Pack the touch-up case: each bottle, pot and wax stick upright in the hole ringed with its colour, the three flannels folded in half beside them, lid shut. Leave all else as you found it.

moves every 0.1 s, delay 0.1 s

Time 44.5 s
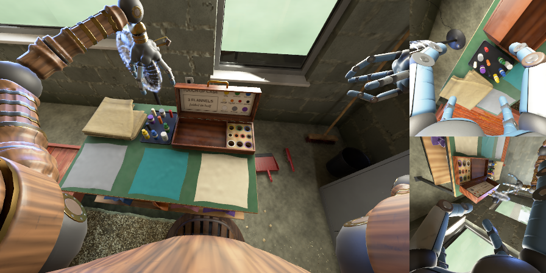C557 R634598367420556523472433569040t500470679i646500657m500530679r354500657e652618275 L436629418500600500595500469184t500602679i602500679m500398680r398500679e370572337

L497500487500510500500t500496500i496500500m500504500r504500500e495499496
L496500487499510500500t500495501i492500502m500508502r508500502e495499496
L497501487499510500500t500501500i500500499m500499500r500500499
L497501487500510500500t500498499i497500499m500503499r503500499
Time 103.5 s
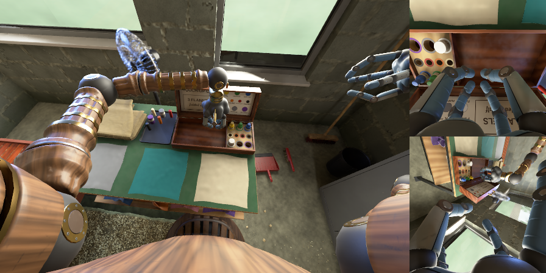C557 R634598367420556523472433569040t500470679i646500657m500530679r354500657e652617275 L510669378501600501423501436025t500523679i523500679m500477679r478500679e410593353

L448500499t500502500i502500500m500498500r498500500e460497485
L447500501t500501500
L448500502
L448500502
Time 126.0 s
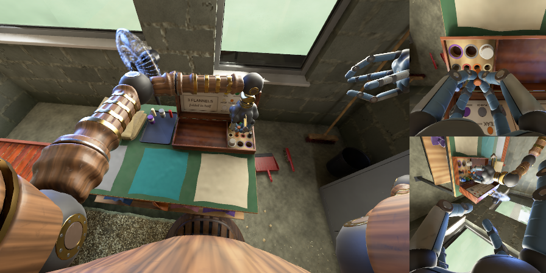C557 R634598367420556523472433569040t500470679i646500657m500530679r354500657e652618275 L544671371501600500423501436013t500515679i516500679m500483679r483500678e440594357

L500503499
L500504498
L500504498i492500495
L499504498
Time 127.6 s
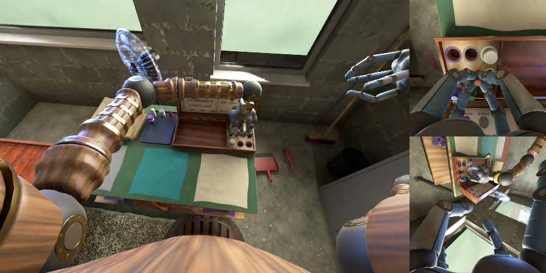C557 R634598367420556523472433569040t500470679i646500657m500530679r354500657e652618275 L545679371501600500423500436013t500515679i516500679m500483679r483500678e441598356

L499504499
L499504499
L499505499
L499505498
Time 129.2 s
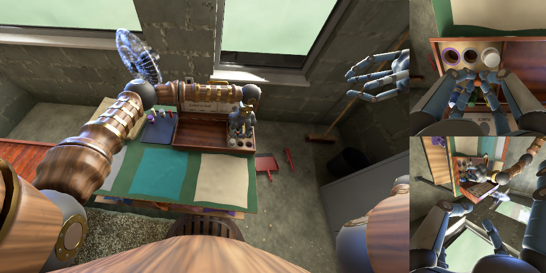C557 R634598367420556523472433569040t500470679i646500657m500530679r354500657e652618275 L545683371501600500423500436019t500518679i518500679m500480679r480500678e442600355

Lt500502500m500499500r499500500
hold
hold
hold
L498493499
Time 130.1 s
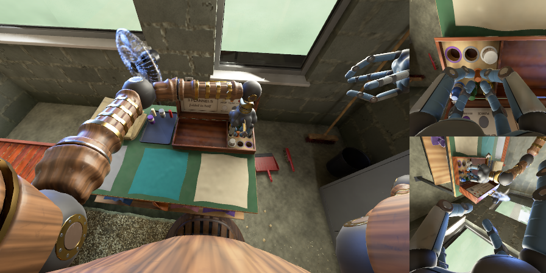C557 R634598367420556523472433569040t500470679i646500657m500530679r354500657e652618275 L545678370501600500423501436024t500521679i522500679m500478679r478500678e441598356

L482478501t500501500m500499500r499500501
L476484500
L471492501t500503500i502500500m500498500r498500500
L468497502t500502500e474499498
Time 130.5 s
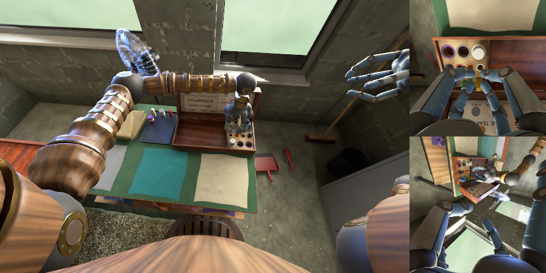C557 R634598367420556523472433569040t500470679i646500657m500530679r354500657e652618275 L537670371501600501423501436025t500522679i522500679m500477679r477500679e434594357

L466499503t500502500i503500500m500498500r498500500e473496498
L463500504t500502500m500498500r498500500
L460500504t500503500i503500500m500497500r497500500
L456500505t500503500i503500500m500497500r497500500
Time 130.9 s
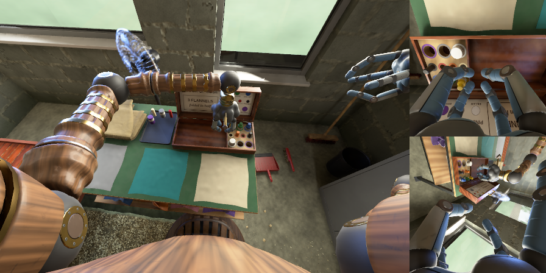C557 R634598367420556523472433569040t500470679i646500657m500530679r354500657e652618275 L521670373501600501423501436030t500525679i525500679m500475679r475500679e419593355

L453500506500499501500e464497491
L452500507t500503500i503500500m500497500r497500500e462495489
L451499508499499500500m500497500r497500500e463497487
L450499508t500503500i504500500m500496500r496500500e464498485
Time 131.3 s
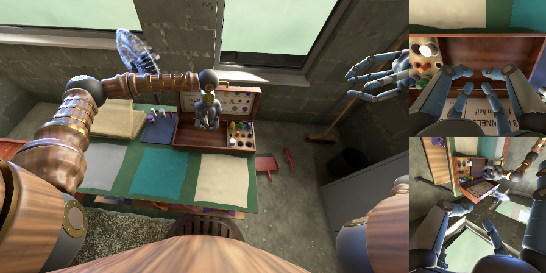C557 R634598367420556523472433569040t500470679i646500657m500530679r354500657e652618275 L501670376501600501423501436037t500529679i528500679m500472679r472500679e401593351

L450500508e465496484
L451500508
L451500508
L451499508e470494482
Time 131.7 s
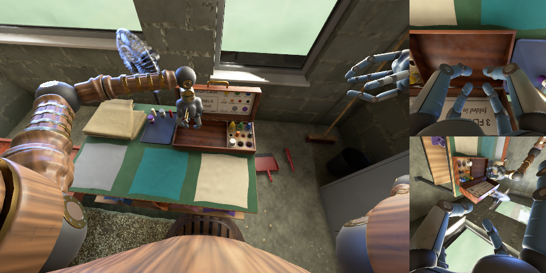C557 R634598367420556523472433569040t500470679i646500657m500530679r354500657e652618275 L479670380501600500424501435042t500531679i531500679m500469679r469500679e384591342

L452499508e472493482
L453500508e474495481
L454501509e476496481
L455500510e479495483
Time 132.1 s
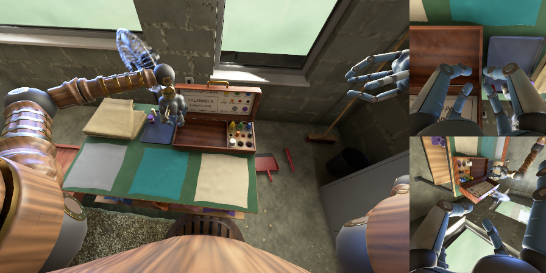C557 R634598367420556523472433569040t500470679i646500657m500530679r354500657e652618275 L458670385501600500424501435042t500531679i531500679m500469679r469500679e369589333

L456500510e481494484
L458499512
L460499514
L462500515
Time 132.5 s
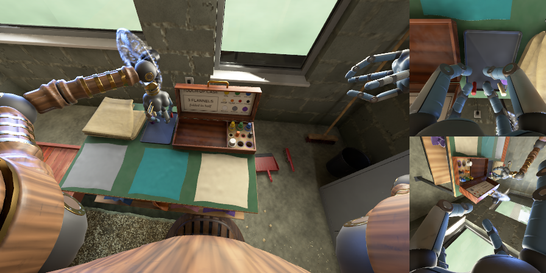C557 R635598368420556523472433569040t500470679i646500657m500530679r354500657e652617275 L440670390501600500424501435042t500531679i531500679m500469679r469500679e360587325

L465500516
L469501516e495494496
L473504513
L477512510
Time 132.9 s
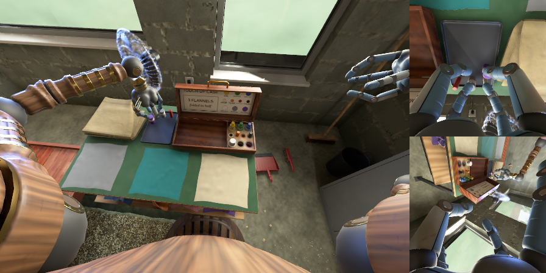C557 R635598368420556523472433569040t500470679i646500657m500530679r354500657e652618275 L425671398501600499424500435042t500531679i531500679m500469679r469500679e356586321

L482519508
L489521504
L496519501
L499516499
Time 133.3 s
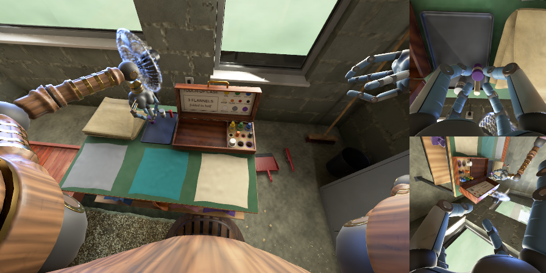C557 R635598368420556523472433569040t500470679i646500657m500530679r354500657e652618275 L419679401501600499424500435042t500531679i531500679m500469679r469500679e356589319

L500513499
L499507499
hold
hold
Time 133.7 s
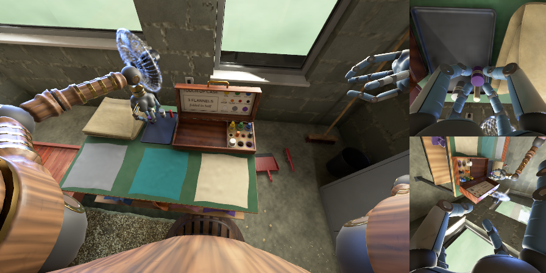C557 R635598368420556523472433569040t500470679i646500657m500530679r354500657e652617275 L419684401501600500424500435042t500531679i531500679m500469679r469500679e357593319

hold
L499500499t500495500i495500500m500505500r505500500
hold
Lt500495500i494500500m500505500r505500500
Lt500495500i494500500m500505500r505500500
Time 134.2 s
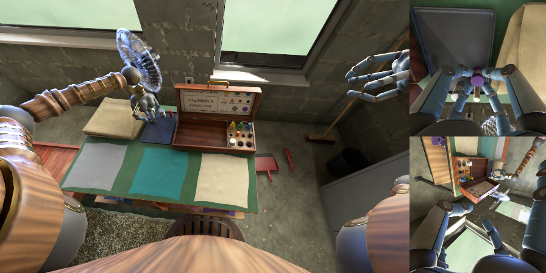C557 R635598368420556523472433569040t500470679i646500657m500530679r354500657e652617275 L419684401501600500424500435034t500527679i528500679m500472679r472500679e357593319

Lt500495500i494500500m500505500r505500500
Lt500495500i494500500m500505500r505500500
Lt500499499i497500499m500502499r502500499
Lt500496497i493500496m500507496r506500496
Lt500493496i489500494m500511494r511500494
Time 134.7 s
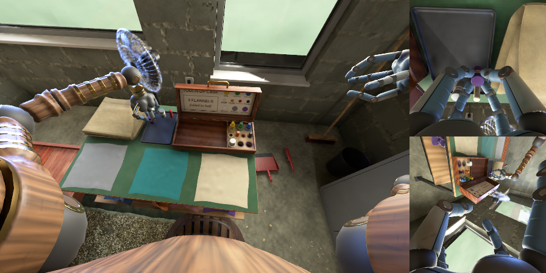C557 R635598368420556523472433569040t500470679i646500657m500530679r354500657e652618275 L419683401501600500424500435028t500523680i524500680m500475680r476500680e357593319

Lt500491496i487500493m500513494r512500494
Lm500512494
hold
hold
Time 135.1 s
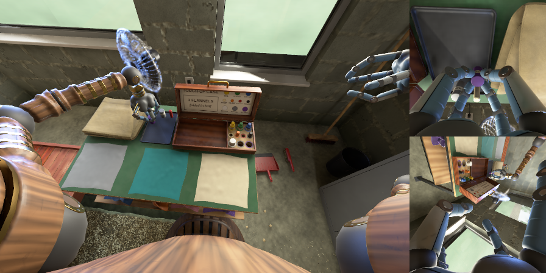C557 R635598368420556523472433569040t500470679i646500657m500530679r354500657e652617275 L419684401501600500424500435026t500522679i523499679m500476679r476500679e357593319

Li488501494
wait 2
L499493499
L499487499e499490503
L499483499
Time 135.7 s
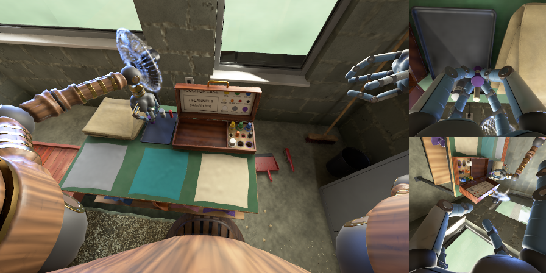C557 R635598367420556523472433569040t500470679i646500657m500530679r354500657e652617275 L419683401501600500424500435026t500522679i522500679m500476679r476500679e356592319

L499481499
L499479499
L500478499
L506477495
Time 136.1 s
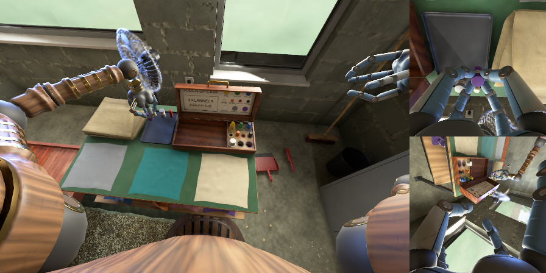C557 R635597367420556523472433569040t500470679i646500657m500530679r354500657e652617275 L419674401500600500424500435026t500522679i522500679m500476679r476500679e355587319

L513478490e501489504
L519485486e502490505
L523493483
L527498481
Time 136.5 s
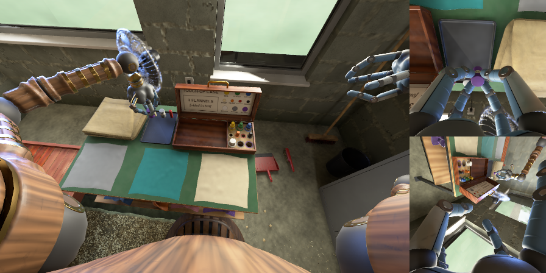C557 R635598368420556523472433569040t500470679i646500657m500530679r354500657e652618275 L424666397500600500424500435026t500522679i522500679m500476679r476500679e354583320

L529499479
L532500477
L534500476e511504511
L536500477e513501514
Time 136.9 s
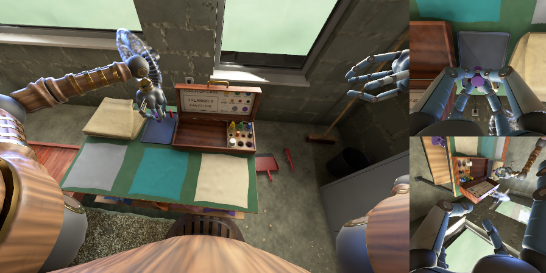C557 R635598368420556523472433569040t500470679i646500657m500530679r354500657e652617275 L438665388500600500424500435026t500522679i522500679m500476679r476500679e357585322

L537499479
L539499480
L540500481
L541500482e525506521
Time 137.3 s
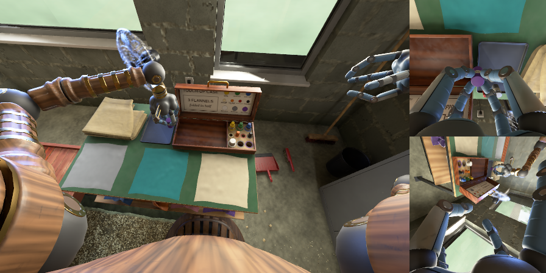C557 R635598368420556523472433569040t500470679i646500657m500530679r354500657e652618275 L455665379500600500424500435026t500522679i522500679m500476679r476500679e363586328

L543499482e527504522
L543499482e532505523
L544499482e533506522
L544499484e536506522
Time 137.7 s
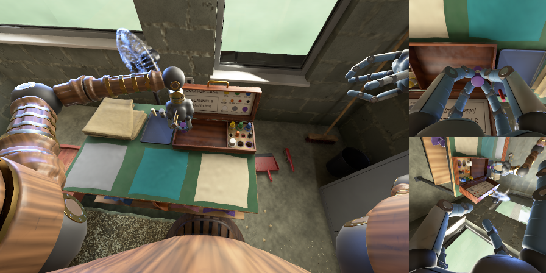C557 R634598368420556523472433569040t500470679i646500657m500530679r354500657e652617275 L474665371500600500424500435026t500522679i522500679m500476679r476500679e375588338

L544499485e538506521
L544500487e540506520
L544500488e542505519
L544499490e542505517
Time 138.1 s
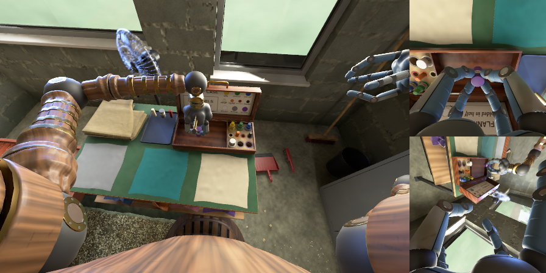C557 R634598367420556523472433569040t500470679i646500657m500530679r354500657e652618275 L494665365500600500424500435026t500522679i522500679m500476679r476500679e391591347

L544498492e542504515
L544499494t500492496m501511495e544502514
L543499494e545502512
L542499494e544503509
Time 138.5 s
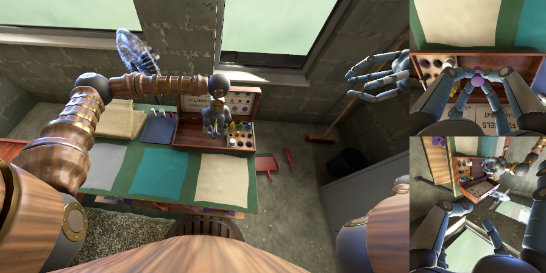C557 R634598367420556523472433569040t500470679i646500657m500530679r354500657e652617275 L514665361500600499424500435026t500522679i522500679m500476679r476500679e410592354

L542499495e543502507
L540499495e543499506
L538499495e540499504
L535499496e538500502
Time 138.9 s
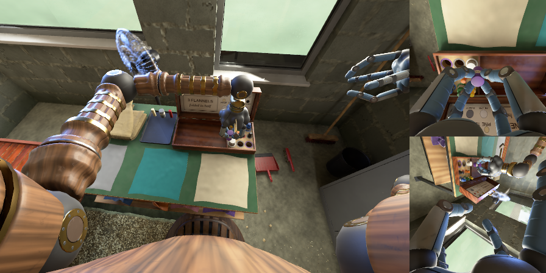C557 R634598367420556523472433569040t500470679i646500657m500530679r354500657e652618275 L533665359500600499424499435026t500522679i523500679m500476679r476500679e429592357

L532499496e535499501
L528499496
L525499496
L522501496
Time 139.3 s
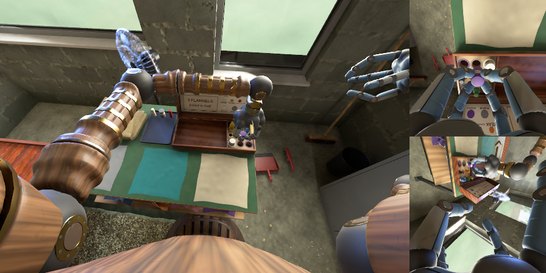C557 R634598367420556523472433569040t500470679i646500657m500530679r354500657e652617275 L548665358500600499424500435026t500522679i523500679m500476679r476500679e443591358

L520504497
L516509498
L511512498
L505511498
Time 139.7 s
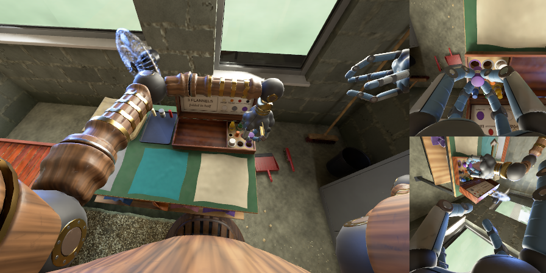C557 R634598367420556523472433569040t500470679i646500657m500530679r354500657e651617275 L558667357500600499424500435026t500522679i523500679m500476679r476500679e453593356

L501507499
hold
L498500499
hold
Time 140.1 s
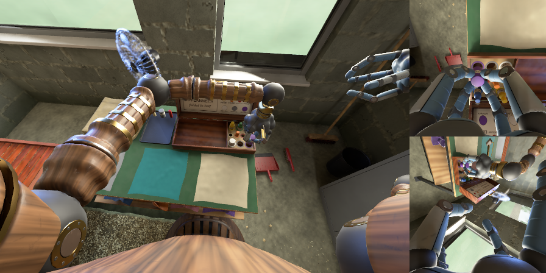C557 R634598367420556523472433569040t500470679i646500657m500530679r354500657e651617275 L560671357500600500424500435026t500522679i523500679m500476679r476500679e454595356

hold
hold
L499501498
L499503498e505498500
L499504498
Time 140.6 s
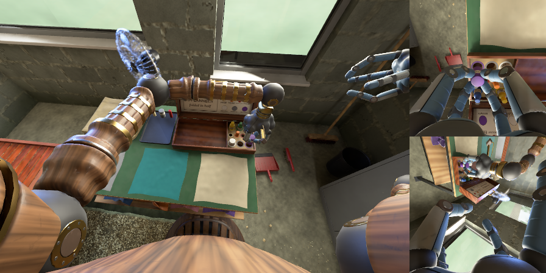C557 R634598367420556523472433569040t500470679i646500657m500530679r354500657e651618275 L559671356501600500424500435026t500522679i523500679m500476679r476500679e454595356

L499503498
L499503498
L499504498
L499504498
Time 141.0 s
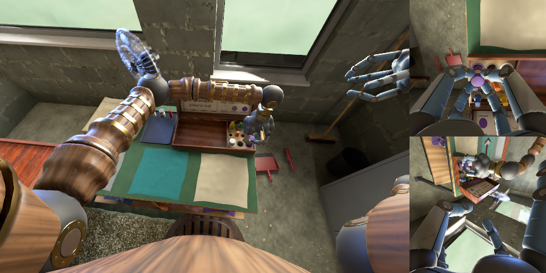C557 R634598367420556523472433569040t500470679i646500657m500530679r354500657e651617275 L559673356501600500424500435026t500522679i523500679m500476679r476500679e454595355

L499504498
L499504499
L499505499
L499505499
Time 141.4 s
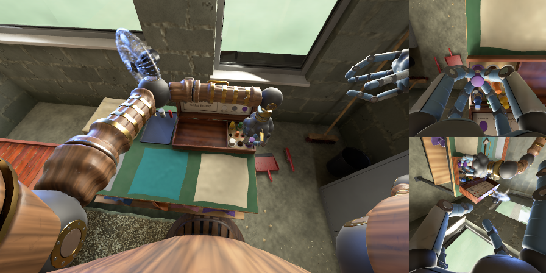C557 R634598367420556523472433569040t500470679i646500657m500530679r354500657e652617275 L560676356501600500424500435026t500522679i523500679m500476679r476500679e455597355

L498504499
L498505499
L499499499
hold
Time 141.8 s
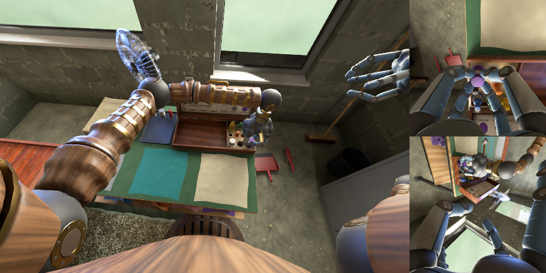C557 R634598367420556523472433569040t500470679i646500657m500530679r354500657e652618275 L560677356501600500424501435026t500522678i522499679m500476679r476500679e455598355

hold
hold
hold
hold
hold
